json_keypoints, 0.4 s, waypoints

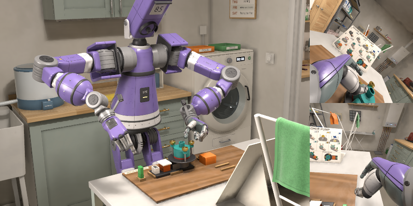R 477 -299 165, 13 45 -88, 96 -27 0, 20, tips 15 23 125, 15 71 126, 7 43 74, -10 41 65. L 433 1 138, 47 -84 -27, -87 -49 0, 19, tips 15 -23 124, 15 -70 125, 7 -43 74, -10 -40 66. Base. Camera 1665 -889 665, -84 49 -24, 51 86 -3
{"right": {"points": [461.1, -352.9, 270.5, 457.6, -293.1, 164.6, 495.7, -303.9, 164.7], "thumb": [15.3, 22.5, 124.6], "index": [15.2, 71.3, 125.6], "middle": [6.7, 43.0, 73.6], "ring": [-9.9, 40.6, 65.5]}, "left": {"points": [376.9, 101.9, 171.2, 416.4, -8.3, 138.4, 450.0, 10.6, 138.4], "thumb": [14.7, -23.3, 124.3], "index": [14.9, -70.5, 125.0], "middle": [6.6, -43.2, 73.7], "ring": [-9.8, -40.1, 65.5]}, "base": [0.0, 0.0, 0.000]}

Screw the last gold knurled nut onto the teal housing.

{"right": {"points": [461.1, -352.9, 270.4, 457.8, -293.2, 164.6, 495.5, -303.8, 164.7], "thumb": [15.3, 23.1, 124.6], "index": [15.2, 70.3, 125.7], "middle": [6.6, 42.9, 73.3], "ring": [-9.9, 40.6, 65.3]}, "left": {"points": [376.9, 101.4, 150.1, 416.1, -9.0, 117.3, 450.3, 10.2, 117.2], "thumb": [14.8, -22.9, 124.3], "index": [14.8, -71.1, 124.8], "middle": [6.5, -43.2, 73.3], "ring": [-9.8, -40.4, 65.4]}}
